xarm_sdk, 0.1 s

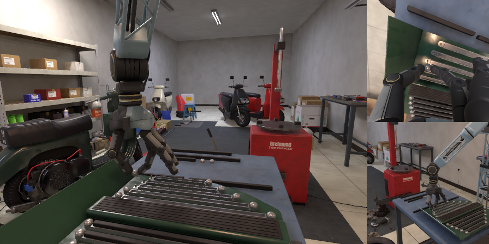R 741 -58 907, 0 0 -100, -99 -13 0, 13, tips 0 -19 176, 30 110 168, 0 16 178, -30 111 168. Camera 524 501 1142, 14 -97 -18, -99 -13 -2
arm.set_servo_cartesian([741.5, -57.6, 907.4, 180.0, 0.0, -82.6])
arm.set_gripper_position(70)
arm.move_thumb(0.0, -19.4, 175.9)
arm.move_index(30.3, 110.5, 168.1)
arm.move_middle(0.0, 16.5, 178.5)
arm.move_ring(-30.3, 110.6, 167.6)

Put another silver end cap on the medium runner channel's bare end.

arm.set_servo_cartesian([741.6, -57.4, 897.1, 180.0, 0.1, -82.5])
arm.set_gripper_position(0)
arm.move_thumb(0.0, -16.8, 175.0)
arm.move_index(30.3, 110.3, 168.2)
arm.move_middle(0.0, 11.1, 176.1)
arm.move_ring(-30.3, 110.9, 168.0)
